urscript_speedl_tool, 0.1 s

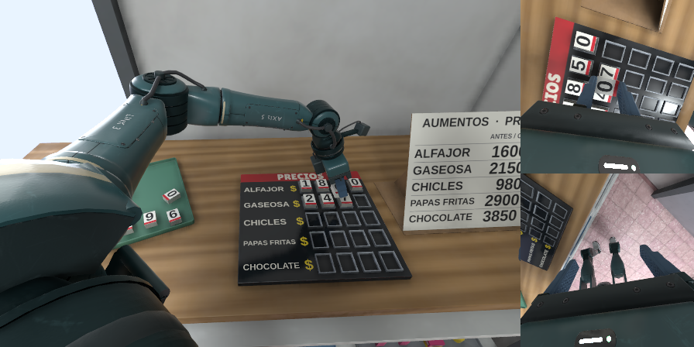R 335 235 113, 0 100 0, 76 0 -64, 110. L 201 435 467, 38 92 3, 8 0 -100, 37. Base. Head 40 40. Camera 509, 0 64 77, 100 0 0

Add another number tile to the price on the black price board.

speedl(in_tool([0.000, 0.000, 0.000, 0.00, 0.00, 0.00]), a=5) # right
rq_move(0) # right
speedl(in_tool([0.177, 0.002, 0.099, -0.07, 0.06, 0.17]), a=5) # left
rq_move(255) # left
set_base([0.000, 0.000, 0.00])
set_head([0.00, 0.00])
